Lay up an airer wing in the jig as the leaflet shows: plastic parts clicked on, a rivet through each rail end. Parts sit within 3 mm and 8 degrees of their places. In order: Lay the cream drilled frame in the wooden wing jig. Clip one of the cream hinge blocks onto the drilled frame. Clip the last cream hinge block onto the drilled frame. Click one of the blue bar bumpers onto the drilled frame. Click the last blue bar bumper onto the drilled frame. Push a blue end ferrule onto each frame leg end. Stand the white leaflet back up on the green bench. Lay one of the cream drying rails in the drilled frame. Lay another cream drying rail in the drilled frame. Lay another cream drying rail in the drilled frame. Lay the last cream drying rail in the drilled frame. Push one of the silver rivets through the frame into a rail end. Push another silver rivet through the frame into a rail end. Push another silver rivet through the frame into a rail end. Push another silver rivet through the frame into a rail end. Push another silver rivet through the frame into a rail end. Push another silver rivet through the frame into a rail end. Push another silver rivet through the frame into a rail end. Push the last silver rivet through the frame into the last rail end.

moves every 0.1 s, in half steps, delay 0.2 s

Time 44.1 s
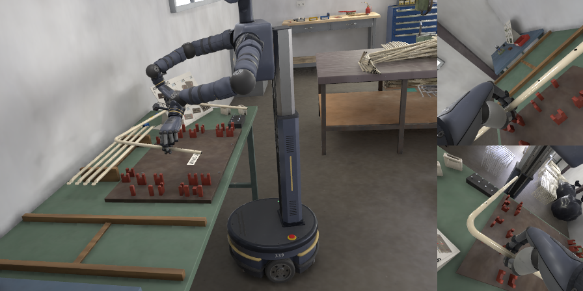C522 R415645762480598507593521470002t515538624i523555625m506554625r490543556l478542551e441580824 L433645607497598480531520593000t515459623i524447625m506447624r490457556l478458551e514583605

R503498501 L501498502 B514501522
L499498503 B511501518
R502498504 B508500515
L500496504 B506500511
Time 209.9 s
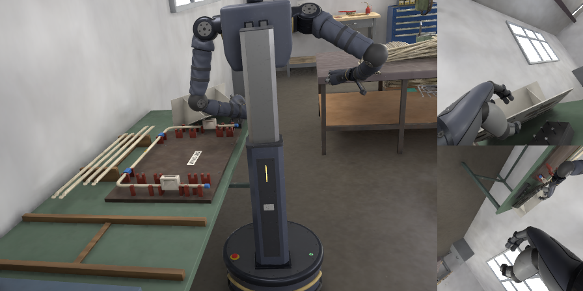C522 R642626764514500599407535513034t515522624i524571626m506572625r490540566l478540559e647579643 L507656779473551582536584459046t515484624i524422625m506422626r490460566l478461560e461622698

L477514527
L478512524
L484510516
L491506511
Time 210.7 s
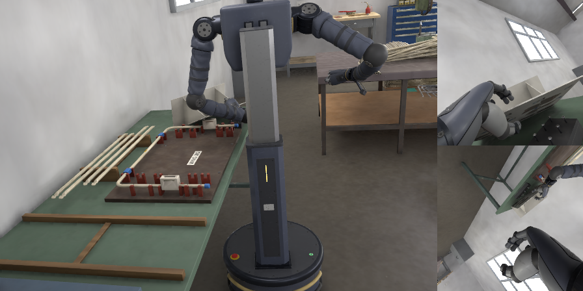C522 R642626764514500599407535513034t515522624i524571626m506572625r490540566l478540559e647579643 L499661788474551582536584459046t515484624i524422625m506422626r490460566l478461560e459621703

Lt500496500i500504500m500505500
Lt500495500
Lt500495500i500504500m500506500
Lt500495500i500504500m500506500
Lt500496500i500504500m500506500
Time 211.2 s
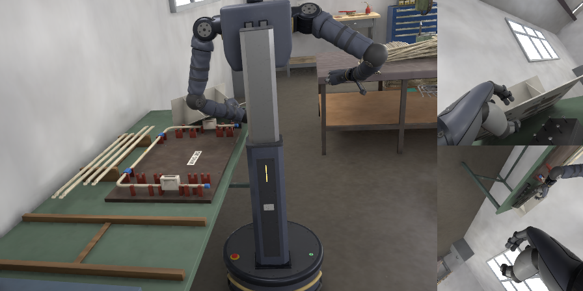C522 R642626764514500599407535513034t515522624i524571626m506572625r490540566l478540559e647579643 L499661788474551582536584459039t515480625i524426625m506427626r490460566l478461560e459621703

Lt500496500i500504500m500506500
Lt500496500i500504500m500506500
Lt500495500i500504500m500506500
Lt500495500i500504500m500506500
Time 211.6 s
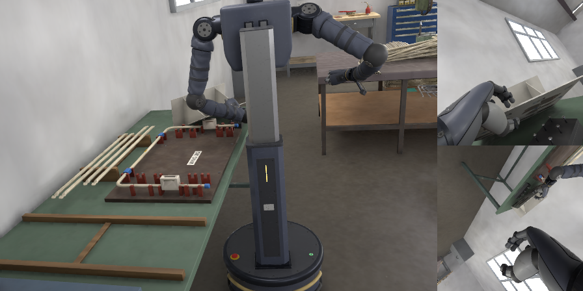C522 R642626764514500599407535513034t515522624i524571626m506572625r490540566l478540559e647579643 L499661788474551582536584459027t515475625i524431625m506435626r490460566l478461560e459621703

Lt500495500i500504501m500506500
Lt500495500i500504501m500506500
Lt500495500i500505500m500506500
Lt500495499i500507499m500501499
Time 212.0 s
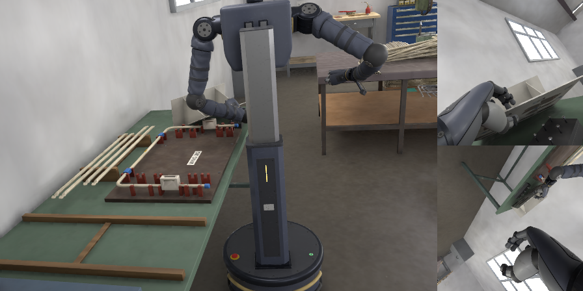C522 R642626764514500599407535513034t515522624i524571626m506572625r490540566l478540559e647579643 L499661788474551582536584459016t515470625i524435626m506441626r490460566l478461560e459621703

Lt500495500i500507499
Lt500495500i500506500
Li500505500
Lt500495500i500502500
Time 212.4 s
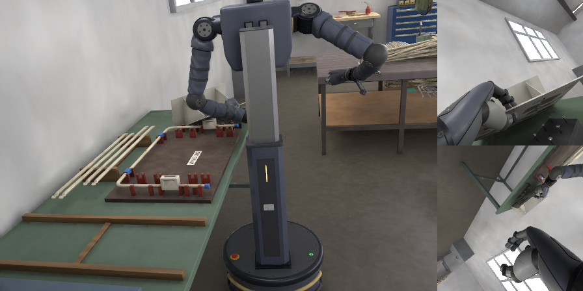C522 R642626764514500599407535513034t515522624i524571626m506572625r490540566l478540559e647579643 L499661788474551582536584459005t515463624i524444625m507442625r490460566l478461560e459621703

Lt500495500i500499500
Lt500493497i499505498m500503498
Lt502480491i497513495m499510495r500500497l500500498
Lt504469482i495520491m498517491l501500497
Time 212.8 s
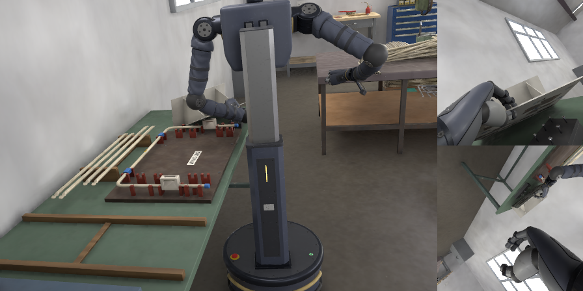C522 R642626764514500599407535513034t515522624i524571626m506572625r490540566l478540559e647579643 L499661788474551582536584459001t515459625i524444626m507442625r490460566l478461560e459621703

Lt505466480i495520490m498517491r500500497
Li494519491r500500497l501499497
Lt505465480i492517492r500500497
Li494518491m497514493l500500498
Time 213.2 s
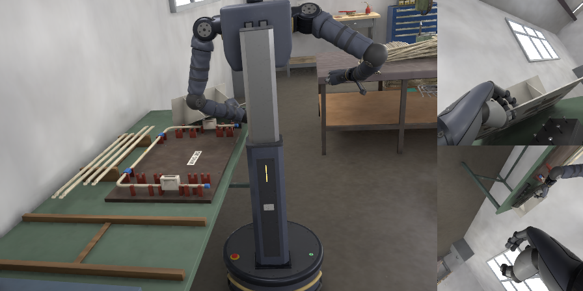C522 R642626764514500599407535513034t515522624i524571626m506572625r490540566l478540559e647579643 L499661788473551582536584459000t516459624i526447625m506446624r490460563l479461557e459621703

Lr500500497l500500498
hold
Lr500499497l500499498
L498496500
L496490502498500498500
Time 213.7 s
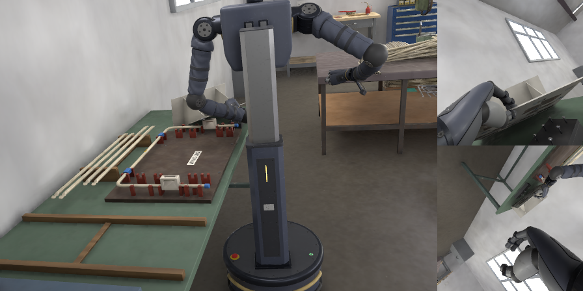C522 R642626764514500599407535513034t515522624i524571626m506572625r490540566l478540559e647579643 L499661788474551582536584459000t515459624i523447625m509446624r490460559l479460553e459621703

L493480507495500494500t506465480r500499499l500499498
L491472511493500493500
L488466515491502493500
L484460518489502493500r499499499e464488506
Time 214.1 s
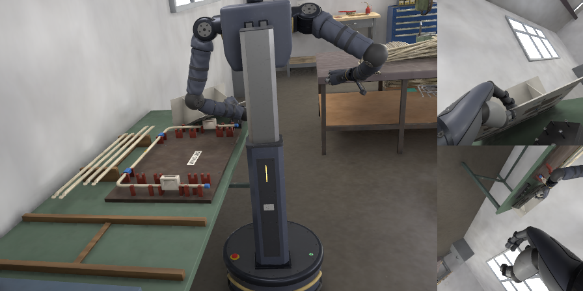C522 R642626764514500599407535513034t515522624i524571626m506572625r490540566l478540559e647579643 L498658789475554580539582457000t515459624i523447625m509446624r490458557l478458551e456620702

L478452522487500491500
L475444529487500487500
L471442533484500486500
L469442535484500486500
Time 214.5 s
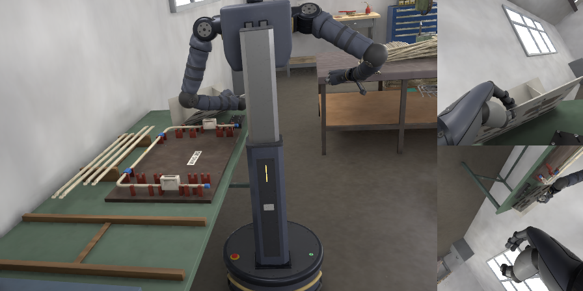C522 R642626764514500599407535513034t515522624i524571626m506572625r490540566l478540559e647579643 L494649793479562576543576451000t515459624i523447625m509446624r490458556l478458551e450618703

L466444538485500488500
L464446540485500488500e466482526
L464450542485500488500e467480530
L462452544485500488500e469480531
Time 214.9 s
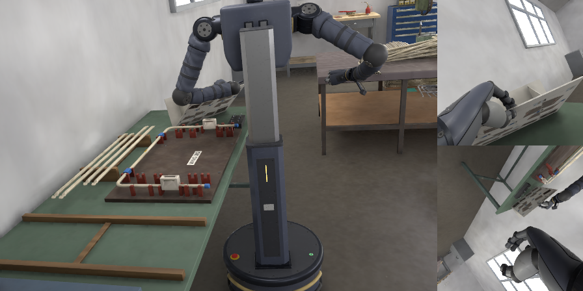C522 R642626764514500599407535513034t515522624i524571626m506572625r490540566l478540559e647579643 L488638800486572568550564442000t515459624i523447625m509446624r490457556l478458551e443615705

L459456547484500486500e471478533
L457458549484500486500e471476535
L457462549482500484500t507465480m496514492r500499500e472474539
L455466551480500482500
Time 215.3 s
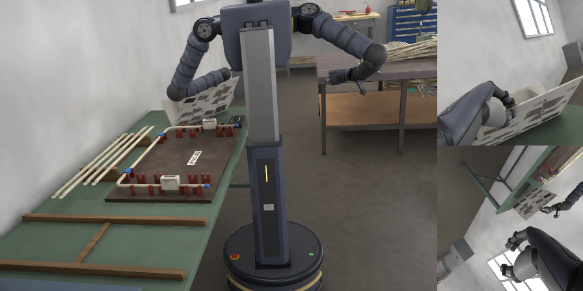C522 R642626764514500599407535513034t515522624i524571626m506572625r490540566l478540559e647579643 L480628810494580559556552436000t515458624i523447625m509446624r490457556l478458551e436610712

L453470553478500482500
L451474553478500482500
L451478553478500482500
L451482553478498482500
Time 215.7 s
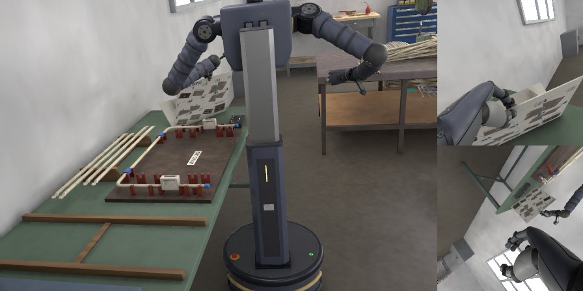C522 R642626764514500599407535513034t515522624i524571626m506572625r490540566l478540559e647579643 L470620822506589545562532429000t516458624i523447625m509446624r490457556l478458551e429603723

L451484553480498482500
L451486553480496482500
L453490547482496484500e496474541
L458494541484494486500e498478536
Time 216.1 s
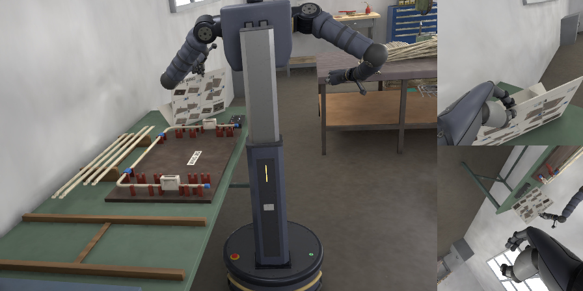C522 R642626764514500599407535513034t515522624i524571626m506572625r490540566l478540559e647579643 L461617831517593533566514426000t516458624i523447625m509446624r490457556l478458551e428599730

L461494534489492487500m496515491e501482532
L465496532491492489500
L465496530491490491500
L465496528491488491500t509466480m499514492
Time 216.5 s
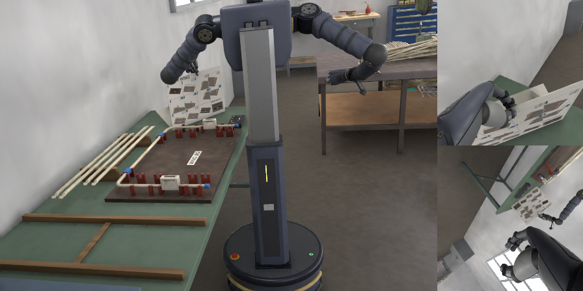C522 R642626764514500599407535513034t515522624i524571626m506572625r490540566l478540559e647579643 L453616839525594523570499428000t515458623i523447625m507446624r490457556l478458551e428595738

L462496524491486491500
L460498522493484493500
L460500520495484492500
L460500518495482492500
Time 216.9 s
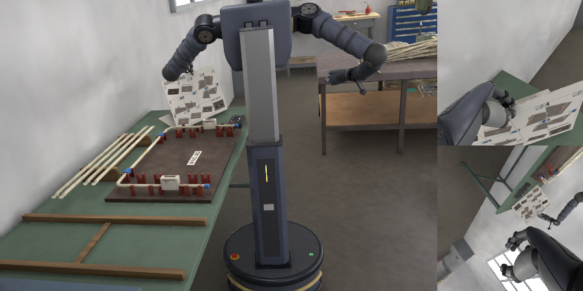C522 R642626764514500599407535513034t515522624i524571626m506572625r490540566l478540559e647579643 L445616845530593519575489435000t515457623i523446625m506445624r490457556l478458551e429592744

L459502516495482494500
L463502514495484494500
L473502509498488496500
L482500504498492498500
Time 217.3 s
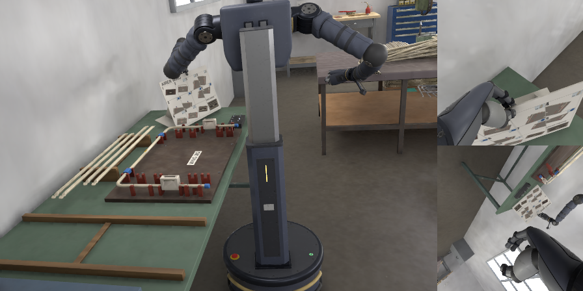C522 R642626764514500599407535513034t515522624i524571626m506572625r490540566l478540559e647579643 L436617850533592520583482447000t515457623i523446625m506445624r490457556l478458551e431590749

L492498501
hold
Lt508467481i496520490m499515491
hold
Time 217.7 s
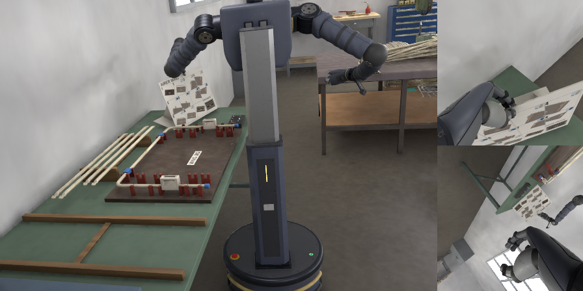C522 R642626764514500599407535513034t515522624i524571626m506572625r490540566l478540559e647579643 L433617850533592520584480450000t515457623i523446625m506445624r490457556l478458551e432589750

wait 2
L494498503500498498500
L488500505498496498500
L481502510496494498500
L475504515496494498500
L472504517496494496500
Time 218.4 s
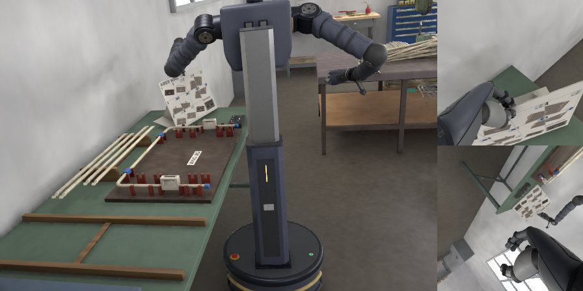C522 R642626764514500599407535513034t515522624i524571626m506572625r490540566l478540559e647579643 L432617851534592520585479451000t515457623i522446625m506445624r490457556l478458551e432589751

L470506517496494496500
L472508517497496494500
L473512515497498494500
L475512515495498494500
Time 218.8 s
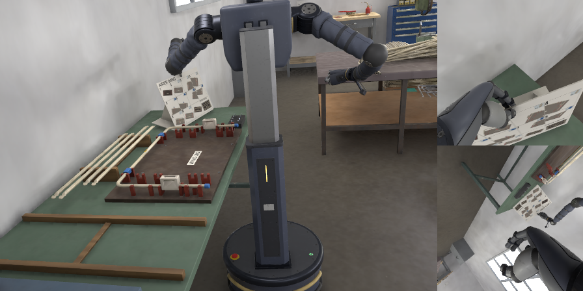C522 R642626764514500599407535513034t515522624i524571626m506572625r490540566l478540559e647579643 L426619854535592518586476456000t515457623i522446625m506445624r490457556l478458551e434586755

L477514512495500494500
L479514512498500496500
L481514510498500496500
L483514510495500494500t508468482m499515492
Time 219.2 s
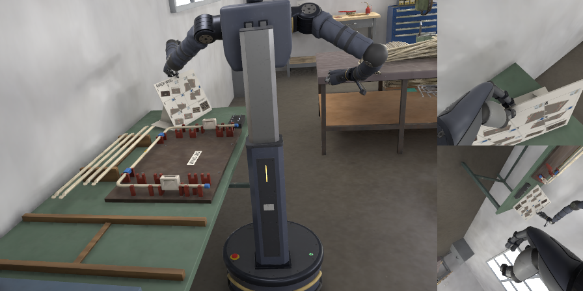C522 R642626764514500599407535513034t515522624i524571626m506572625r490540566l478540559e647579643 L420622858540590516585470457000t515457623i522446625m506445624r490457556l478458551e436581761

L483516510495500494500
L483516510496500496500
L485516508496500496500m501514493
L490512505498500496500
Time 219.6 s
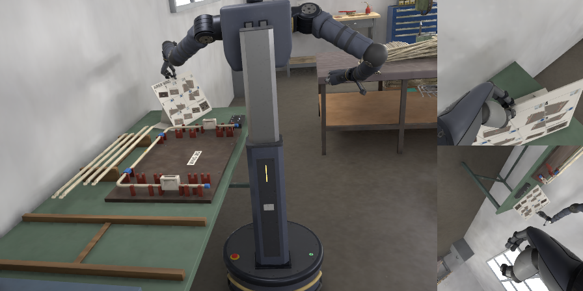C522 R642626764514500599407535513034t515522624i524571626m506572625r490540566l478540559e647579643 L417624860543589514584466458000t514457623i522446625m504445624r490457556l478458551e438577764

L496508502
L498506500
hold
hold
